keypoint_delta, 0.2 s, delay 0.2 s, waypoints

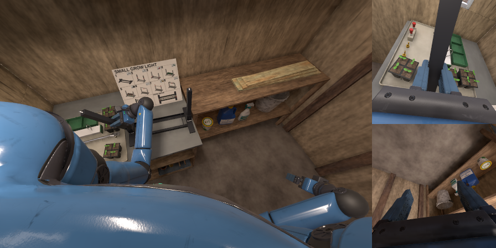R 517 673 99, 19 91 38, -90 0 44, 94. L -391 643 394, -87 46 -19, -27 -13 95, 25. Base. Camera 852, 0 86 51, 100 0 0

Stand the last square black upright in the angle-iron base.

R500499501499501497499502496 L494516505497483482484482531 B500500500
